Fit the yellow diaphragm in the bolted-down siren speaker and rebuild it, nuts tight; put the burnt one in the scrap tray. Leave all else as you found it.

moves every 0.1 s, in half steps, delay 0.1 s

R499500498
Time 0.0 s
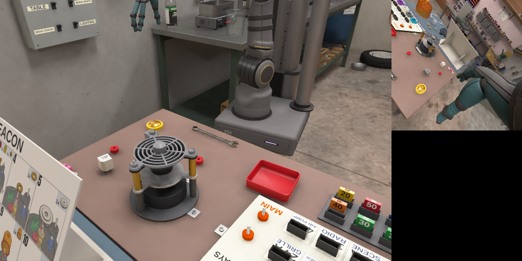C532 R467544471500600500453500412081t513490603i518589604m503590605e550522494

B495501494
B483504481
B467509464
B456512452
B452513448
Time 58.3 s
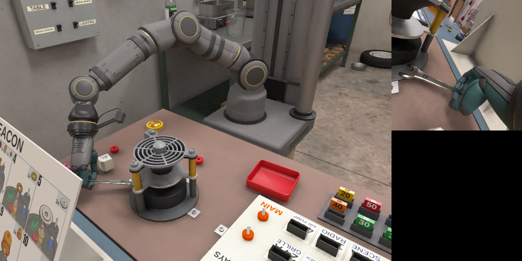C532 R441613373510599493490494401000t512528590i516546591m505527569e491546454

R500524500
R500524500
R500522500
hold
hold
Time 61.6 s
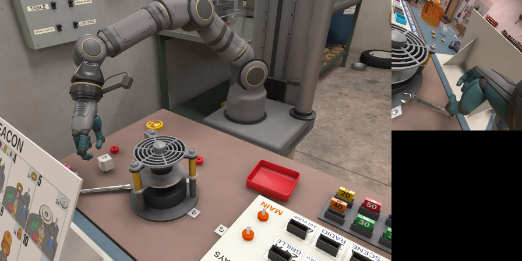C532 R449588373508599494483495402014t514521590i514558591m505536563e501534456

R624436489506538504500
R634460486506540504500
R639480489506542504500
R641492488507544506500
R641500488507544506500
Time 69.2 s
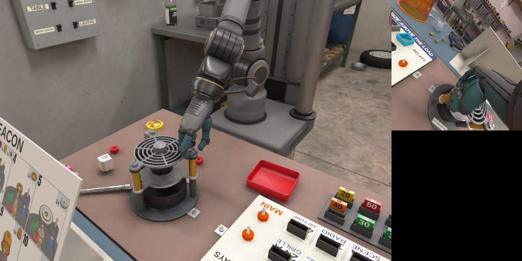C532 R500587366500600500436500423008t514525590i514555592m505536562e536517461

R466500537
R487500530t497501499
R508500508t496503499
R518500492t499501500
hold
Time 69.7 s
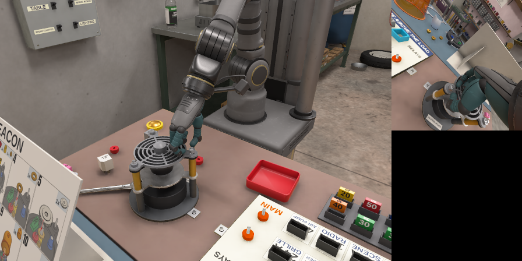C532 R497587369500600500436500423009t514524590i514555592m505536562e537517462

hold
hold
hold
R485500511
R477500521
R496500521
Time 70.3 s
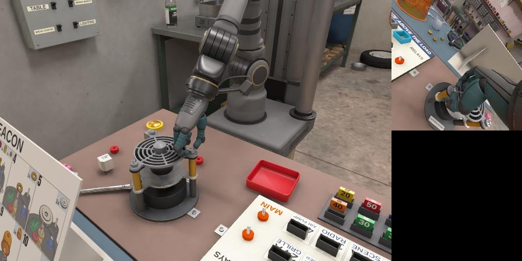C532 R498587369500600500436500423008t514525591i514555592m505536562e536517462

R524498509501500502500
R538498481
R528500459
R499500459
R469500479
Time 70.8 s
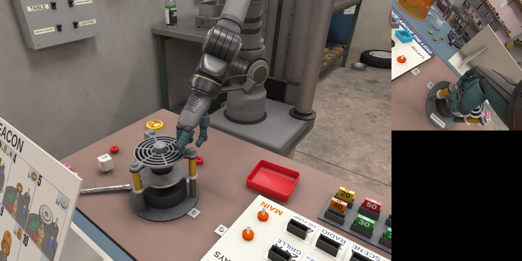C532 R500587369499600500436500423009t514525591i514557592m505536562e537517462

R456500513
R467500539
R496500541
R528500523t498503499
R541500488t499501499
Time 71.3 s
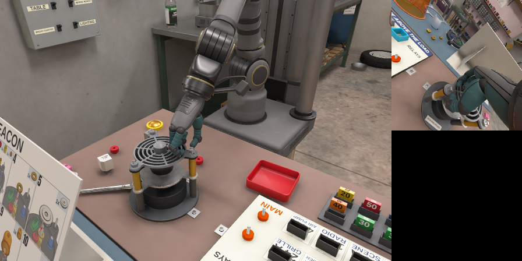C532 R496587370499600500436500423009t515524591i514555592m505536562e537517462

R530500460
R499500459
R468500477
R456498513
R468498541
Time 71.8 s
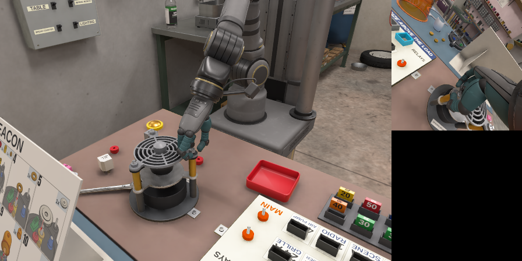C532 R499587366499600501436500423008t514525590i514555592m505536562e535518460

R494500542
R526500524
R541500488
R529500463
R500500461
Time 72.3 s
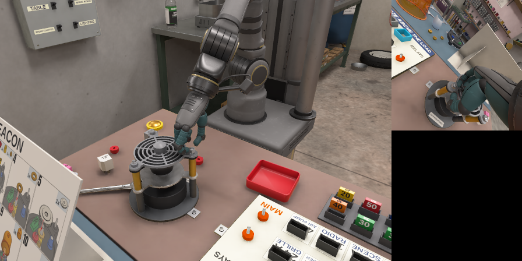C532 R499587371499600500436500423010t514524590i514557592m505536562e538517463

R468500477
R456500513
R467500539
R494500542
R526500524
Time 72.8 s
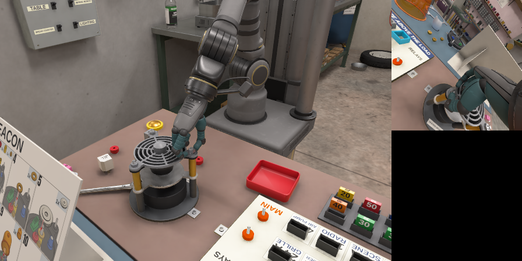C532 R497587368499600501436500423010t517523591i514555592m505536562e535517461

R541500488
R530500460
R499500459
R468500477
R456498513
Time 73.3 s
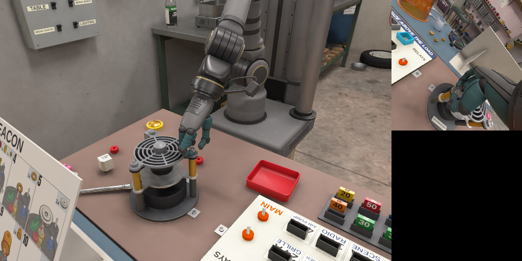C532 R501587367499600500436500423009t514524590i514555592m505536562e536517461

R468498541
R496498541
R526500524
R540500487
R529500463e470506483
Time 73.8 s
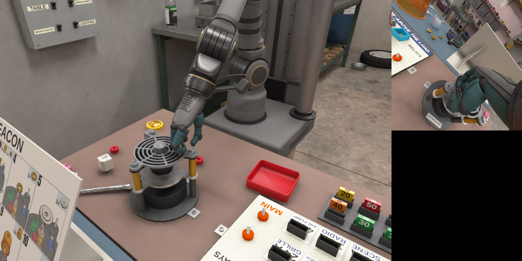C532 R497587371499600500436500423009t514524590i514555592m505536562e538517463

R500500461
R469500479
R456498513
R467500539
R496498541
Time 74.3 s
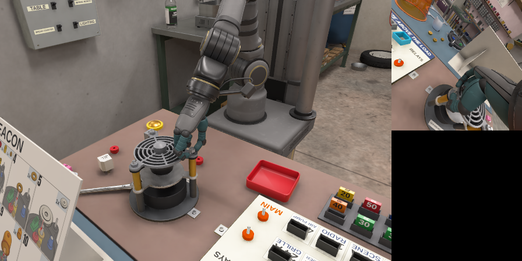C532 R498587366500600501436500423010t516523591i514555592m505536562e533518461

R528500523
R541500488
R530500460
R499500459
R468500477i501497499
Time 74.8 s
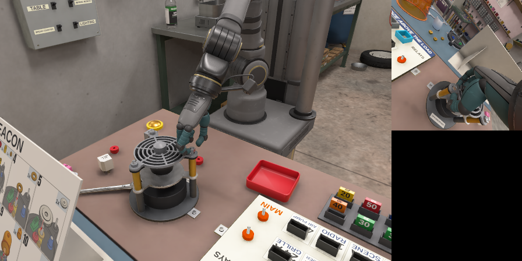C532 R500587369499600500436500423010t514524590i514557592m505536562e537517463

R456498513
R467500539
R496500541
R526500524
R541500488t500501500
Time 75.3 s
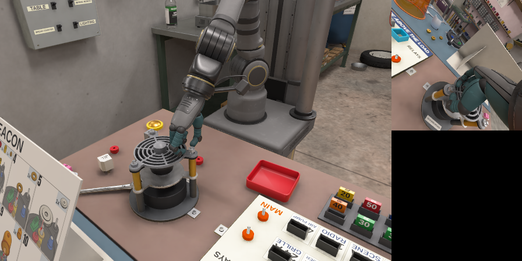C532 R496586370499600500436500423009t514524590i515554592m505536562e536517463

R529500463
R498500461i500498499
R466498478i500498499
R456498513
R466498537
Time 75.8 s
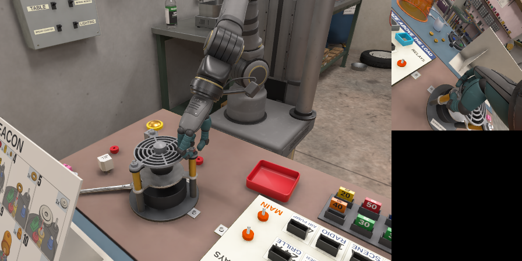C532 R499586366499600501436500423008t514525590i515555591m505536562e533518461

R489498529
R511500504
R520500491
hold
R505500496
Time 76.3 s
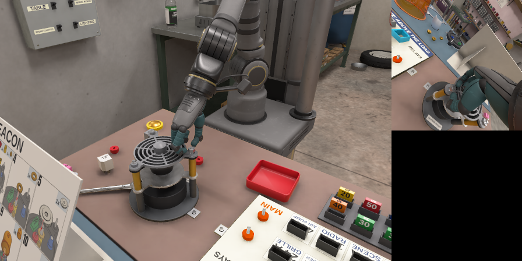C532 R497586369499600500436500423008t515524591i515554591m505536562e535517462

hold
hold
hold
R500500500499524498500
R500502500499548498500
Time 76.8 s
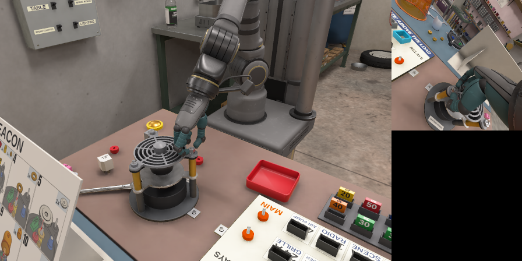C532 R498586369499600500436500423008t515524591i515554591m505536562e535517462

R498502501500566500500e475508478
R498500501500570500500
R496498502499554503500
R498498501
hold
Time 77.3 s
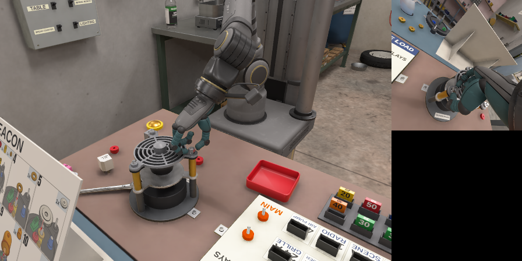C532 R498587369500600500412500453008t515524591i515554591m505536562e531518459

hold
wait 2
Rt500502500i500498500
Rt500504500i500496500
Ri500496501
Rt500503500i500495500
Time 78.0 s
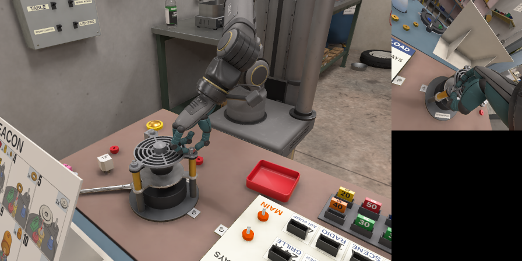C532 R498587369499600500410500456005t515527591i515552591m505536562e531519458

Ri501495500
Rt500498499i500499499
Rt500501498i500498498m500500499
Ri500497498m500500497
Rt501503498i501496498
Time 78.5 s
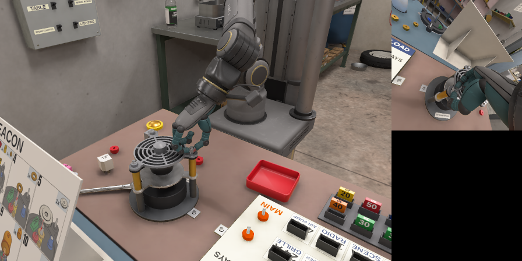C532 R498587369499600500410500456004t514527590i515550591m505536562e531519458

Rt501503499m500500497
Ri501496499m500500497
hold
Rm500500497
hold
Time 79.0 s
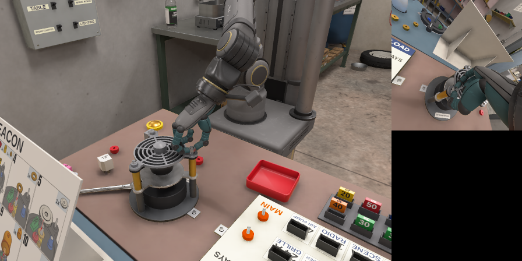C532 R498587369499600500410500456002t515528590i516549592m505537557e531519458

Rm500500498
hold
R500498500499502498500
R500496500499510498500
R500496500499544498500
R501498502502582499500
R502498499500612500500
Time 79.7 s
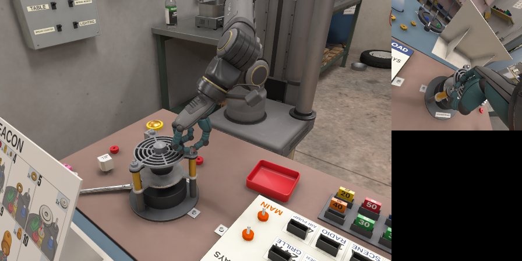C532 R498586369500600500408500462002t515528590i516549592m505537555e530519457

R503500501501620502500t500503499i500495498m500501499
R501500502502594504500
R501500502502554504500
R498500501501488502500e497496508
R498498501500430500500
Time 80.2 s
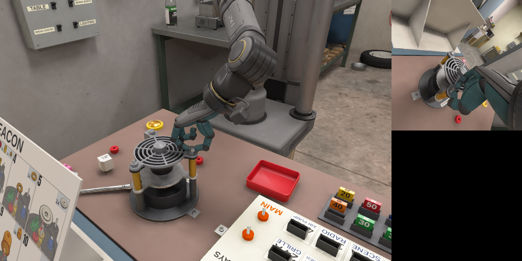C532 R499586369500600500403501525003t515528590i515549592m505538554e524526442

R498498501500388500500
R498498501500368500500
R498500501500362500500
R498500501500362500500
R499498498498366501500e531484554
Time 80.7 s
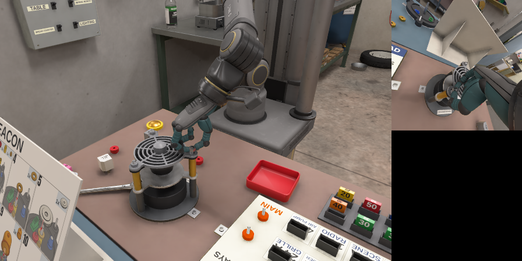C532 R499586369502600501408502462003t515528590i515549592m505538554e529519456

R497498499496372502500
R497496497495380502500t500502500
R497494497495386502500i501494497e415518531
R497488497494408501500
R497484499496434500500
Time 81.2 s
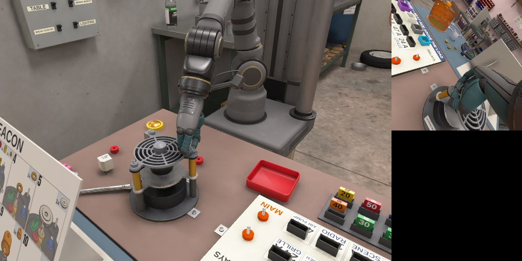C532 R498587368500600502468502405003t514528590i515549592m505538554e528518465

R497476499497462499500
R498468501
R508468508499488498500
R524476520499484498500
R547492536499476498500
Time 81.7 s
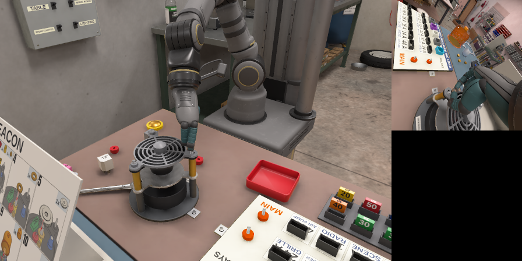C532 R499582368500600500498500400003t514527591i515548591m505538554e519521468

R569514552500466500500
R579542559500462500500
R577568560500462500500
R564592550500468500500
R550610539502474499500
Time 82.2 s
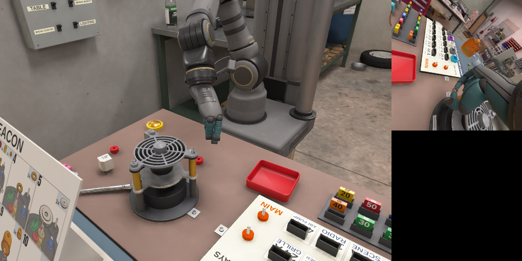C532 R510586377500600500518500402003t514527591i515548591m505538554e518521477

R534622527502482499500
R523626516
R514614511499494498500
R507594506t501504498
R503570503500498500500
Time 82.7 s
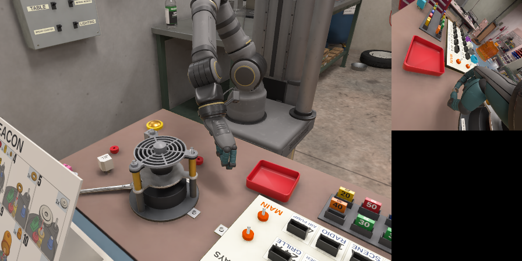C532 R518609383500600500530500405003t514527591i515548591m505538554e511524475

R501550502
R500530500
hold
R498506501
hold
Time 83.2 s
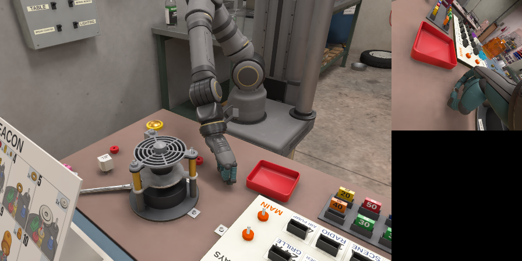C532 R518619383500600500531500405003t515527590i515548591m505538554e507527471

hold
Ri501497499
Rt500502499i500498499
Rt500499500i500500499
Ri500501500
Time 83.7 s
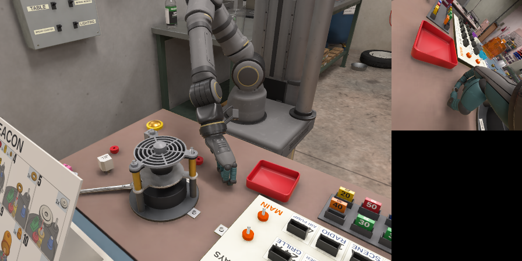C532 R518619383500600500531500405003t515527590i515549592m505538554e507527471

Rt500498500i500502500
Rt500498500i500502500
Rt500496500i500503500
Rt500495500i499506500m500499503
Rt500497500i499506500m500499506
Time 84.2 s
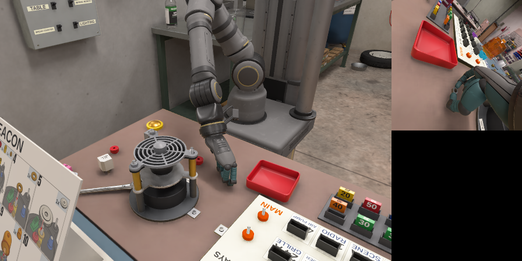C532 R518619383500600500531500405008t515524590i515552592m505538554e507527471

Rm500499506
Rm500500505
Rm500500503
Rm500500502
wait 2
R498480501
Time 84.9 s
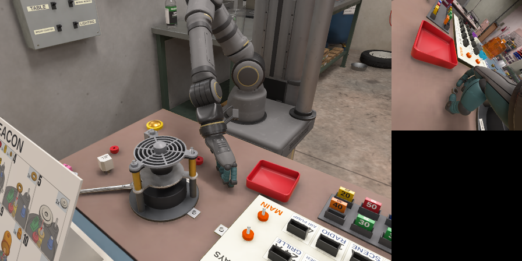C532 R518619383500600500531500405013t514522590i514557592m505536562e507527471

R498458501
R497426499500502500500
R494402496
R488380492500508500500
R478368490500512500500
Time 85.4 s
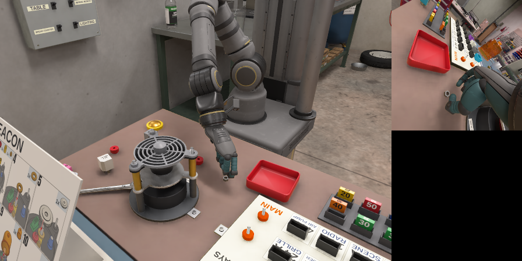C532 R518610383500600500531500405013t514522590i514557592m505536562e511524475

R464364483500522500500
R449372474499532498500
R435392467499540498500
R426416461500546500500
R420442457500548500500
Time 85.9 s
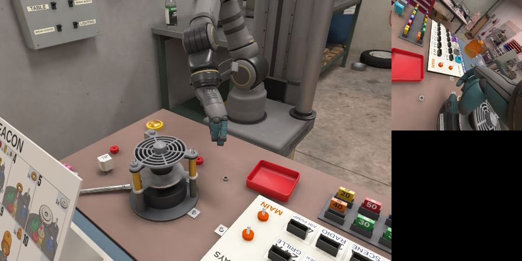C532 R511585379500600500515500401013t514522590i514557592m505536562e520520479

R415464457500550500500
R413480457500552500500
R413488456498554501500
R413494456498554501500
R410500455499554503500
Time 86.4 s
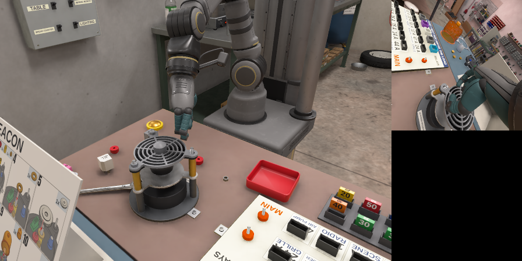C532 R495578371501600501482501402013t514522590i514557592m505536562e526518468

R410506455501554502500
R413510456501554502500
R415518457501552502500
R423526460499546503500
R443534471499534503500
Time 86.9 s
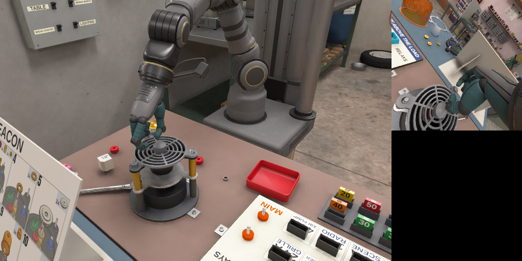C532 R478578362501600500448501414013t514522590i514557592m505536562e518522458

R467540484
R484540494
R496538500
R498528501
hold
